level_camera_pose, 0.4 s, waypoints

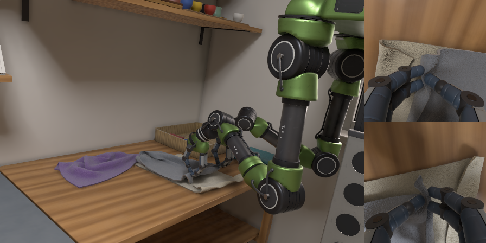R 225 474 1310, -5 100 5, 70 7 -71, 2, tips 0 -9 143, 12 12 146, -12 9 144. L 102 474 1182, -6 100 5, -83 -7 55, 0, tips 0 7 143, 12 -10 146, -12 -9 145. Base. Camera 533, 3 23 97, 99 -13 0
R556619577495600505570507429002t500500500i500500500m500500500 L526619545494600505417493555000t500500500i500500500m500500500 B500500500

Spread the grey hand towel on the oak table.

R554621579509599492571488430000t500515492i500486494m500489495 L523621547508599492418511556000t500486493i500514494m500512495
